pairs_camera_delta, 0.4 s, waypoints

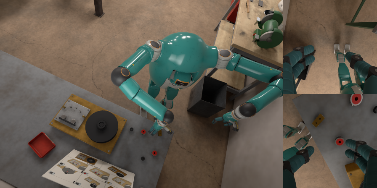R 92 213 978, -15 42 90, -67 62 -40, 62, tips 0 -40 145, 12 39 147, -12 39 147. L 503 184 987, -15 44 89, -99 -10 -11, 62, tips 0 40 146, 12 -39 146, -12 -39 147. Base. Camera 1103, 14 -43 -89

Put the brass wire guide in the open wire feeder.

R: position x=+51 y=+29 z=+60 rotation rx=+3.3 ry=-9.9 rz=-22.2 grip=+1 thumb thumb_x=+0 thumb_y=+0 thumb_z=+0 index index_x=+0 index_y=+0 index_z=+0 middle middle_x=+0 middle_y=+0 middle_z=+0 | L: position x=+0 y=+0 z=+0 rotation rx=+0.0 ry=+0.0 rz=+0.0 grip=+1 thumb thumb_x=+0 thumb_y=+0 thumb_z=+0 index index_x=+0 index_y=+0 index_z=+0 middle middle_x=+0 middle_y=-1 middle_z=+0 | base forward=+0 left=+0 turn_left=+0.0
